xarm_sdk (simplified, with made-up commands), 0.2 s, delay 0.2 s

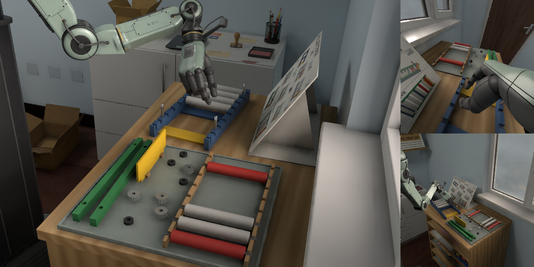R 554 317 121, 42 11 -90, 18 -98 -4, 15, tips 20 32 148, 21 80 150, 8 53 87, -14 48 79. Base. Camera 1153 -718 668, -45 74 -49, 84 54 4
arm.set_servo_cartesian([553.5, 317.2, 121.0, -177.5, -26.0, 9.4])
arm.set_gripper_position(112)
arm.move_thumb(19.8, 32.0, 148.4)
arm.move_index(20.8, 80.0, 150.2)
arm.move_middle(8.3, 52.7, 87.4)
arm.move_ring(-13.6, 48.4, 79.0)
base.move(0.0, 0.0, 0.0)

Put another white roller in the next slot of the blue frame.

arm.set_servo_cartesian([608.8, 234.0, 120.9, -178.2, -26.1, 10.7])
arm.set_gripper_position(111)
arm.move_thumb(20.0, 31.8, 148.4)
arm.move_index(20.7, 79.4, 150.2)
arm.move_middle(8.3, 52.9, 88.6)
arm.move_ring(-13.6, 48.4, 79.1)
